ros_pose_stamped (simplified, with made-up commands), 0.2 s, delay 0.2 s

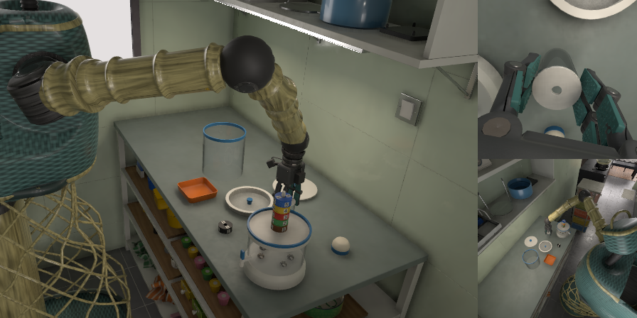R 761 -263 101, 0 0 -100, 91 41 0, 54. Base. Camera 162 -1319 884, 33 82 -47, 94 -33 7
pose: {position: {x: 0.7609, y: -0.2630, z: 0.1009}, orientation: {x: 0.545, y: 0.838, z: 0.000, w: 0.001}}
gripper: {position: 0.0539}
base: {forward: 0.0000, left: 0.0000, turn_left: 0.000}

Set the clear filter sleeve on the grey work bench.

pose: {position: {x: 0.7606, y: -0.2624, z: 0.0990}, orientation: {x: 0.545, y: 0.838, z: -0.001, w: 0.001}}
gripper: {position: 0.0730}
